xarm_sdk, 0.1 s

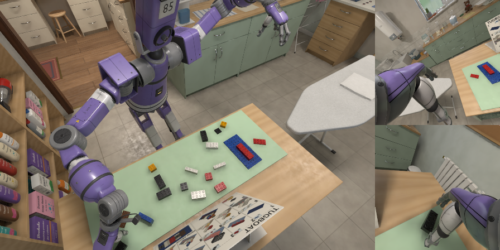R 488 -588 937, 0 0 -100, 32 -95 0, 88, tips 15 -5 125, 24 98 125, 6 98 125, -10 41 66. L 402 420 1299, 0 0 -100, -100 0 0, 96, tips 15 12 123, 23 -106 124, 6 -106 125, -10 -41 66. Base. Camera 733 -429 1729, -45 42 -79, 71 71 -3
right.set_servo_cartesian([488.4, -587.8, 936.7, -179.8, -0.1, 18.4])
right.set_gripper_position(782)
right.move_thumb(15.3, -5.2, 124.6)
right.move_index(23.8, 98.0, 125.4)
right.move_middle(6.5, 98.2, 125.2)
right.move_ring(-9.8, 40.5, 66.0)
left.set_servo_cartesian([402.2, 420.0, 1299.0, 179.8, 0.0, -90.0])
left.set_gripper_position(850)
left.move_thumb(15.1, 12.3, 123.0)
left.move_index(23.2, -105.5, 124.3)
left.move_middle(5.9, -106.2, 125.3)
left.move_ring(-10.0, -40.5, 66.0)
base.move(0.0, 0.0, 0.0)

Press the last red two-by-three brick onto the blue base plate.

right.set_servo_cartesian([488.0, -596.5, 929.8, -179.9, -0.2, 16.4])
right.set_gripper_position(778)
right.move_thumb(15.4, -5.1, 124.6)
right.move_index(23.7, 98.3, 125.4)
right.move_middle(6.5, 98.4, 125.2)
right.move_ring(-9.8, 40.5, 65.8)
left.set_servo_cartesian([402.2, 420.2, 1298.9, 179.8, 0.0, -90.0])
left.move_thumb(15.0, 12.0, 123.1)
left.move_index(22.6, -105.7, 124.2)
left.move_middle(5.5, -106.2, 125.3)
left.move_ring(-9.9, -40.5, 65.9)
